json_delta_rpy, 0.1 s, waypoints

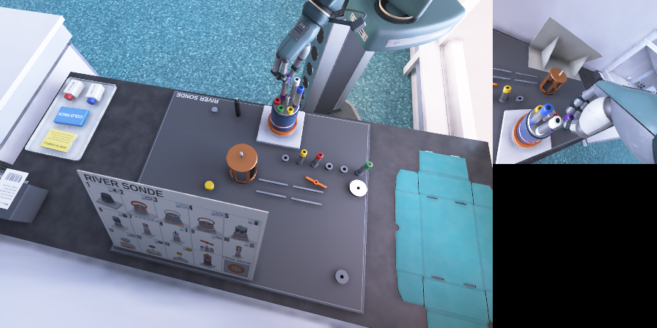R 214 -402 239, 1 -3 -100, 33 -94 3, 9, tips 15 34 124, 24 58 125, 6 58 125. Base. Camera 621 -610 732, -35 7 -93, 25 97 -2

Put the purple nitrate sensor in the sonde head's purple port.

{"arm": {"position": {"x": -0.2, "y": 0.0, "z": -2.3}, "rotation": {"roll": -0.1, "pitch": 0.1, "yaw": -0.1}, "grip": 0.00, "thumb": {"thumb_x": 0.5, "thumb_y": 15.0, "thumb_z": -5.0}, "index": {"index_x": -1.7, "index_y": -8.8, "index_z": -3.0}, "middle": {"middle_x": -0.5, "middle_y": -7.6, "middle_z": -4.2}}, "base": {"forward": 0.1, "left": 0.0, "turn_left": 0.1}}
